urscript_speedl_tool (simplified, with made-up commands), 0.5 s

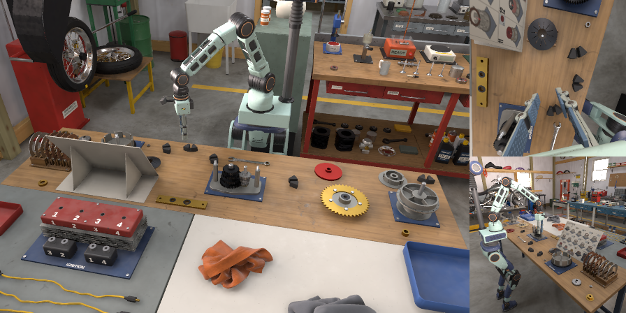R -215 927 1494, 1 100 0, -26 0 97, 41. Base. Camera 1111, 2 58 82, 100 -3 0

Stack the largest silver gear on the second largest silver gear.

speedl(in_tool([0.149, 0.182, -0.001, -0.01, 0.00, -0.04]), a=5)
rq_move(179)
set_base([0.000, 0.000, 0.000])
